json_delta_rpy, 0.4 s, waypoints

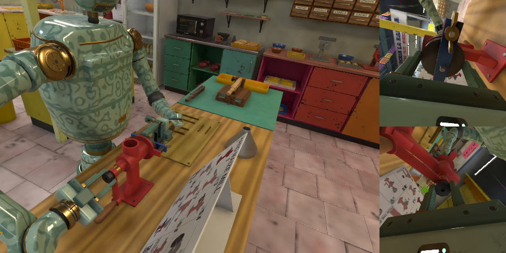R 324 -356 151, 12 99 0, -80 10 59, 31. L 349 -160 150, -13 -99 1, 0 -1 -100, 90. Base. Camera 645 -735 622, -21 83 -51, 95 30 10

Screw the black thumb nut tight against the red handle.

{"right": {"position": {"x": 1.3, "y": -0.5, "z": 0.5}, "rotation": {"roll": 2.6, "pitch": 17.7, "yaw": 0.5}, "grip": 0.19}, "left": {"position": {"x": 0.2, "y": 0.2, "z": -0.4}, "rotation": {"roll": 0.0, "pitch": 0.0, "yaw": 0.1}, "grip": 0.73}}
